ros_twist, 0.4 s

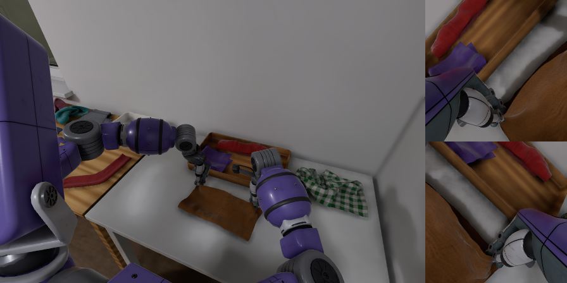R 569 -223 824, -38 -6 -92, 91 16 -39, 0, tips 14 49 124, 26 49 125, 3 45 125, -10 44 55. L 580 -1 824, -37 9 -92, -89 23 38, 0, tips 18 -46 124, 25 -55 127, 5 -43 123, -11 -43 56. Base. Camera 85 -304 1468, 71 34 -61, 41 -91 -3

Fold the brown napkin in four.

right_twist: {linear: {x: 0.011, y: -0.003, z: -0.016}, angular: {x: -0.01, y: 0.05, z: -0.03}}
right_gripper: {position: 0.000}
right_thumb: {thumb_x: 0.000, thumb_y: 0.000, thumb_z: 0.000}
right_index: {index_x: 0.000, index_y: 0.000, index_z: 0.000}
right_middle: {middle_x: 0.000, middle_y: 0.000, middle_z: 0.000}
right_ring: {ring_x: 0.000, ring_y: 0.000, ring_z: 0.000}
left_twist: {linear: {x: 0.011, y: 0.000, z: -0.015}, angular: {x: 0.03, y: 0.05, z: 0.01}}
left_gripper: {position: 0.000}
left_thumb: {thumb_x: 0.000, thumb_y: 0.000, thumb_z: 0.000}
left_index: {index_x: 0.000, index_y: 0.000, index_z: 0.000}
left_middle: {middle_x: 0.000, middle_y: 0.000, middle_z: 0.000}
left_ring: {ring_x: 0.000, ring_y: 0.000, ring_z: 0.000}
cmd_vel: {linear: {x: 0.000, y: 0.000}, angular: {z: 0.000}}
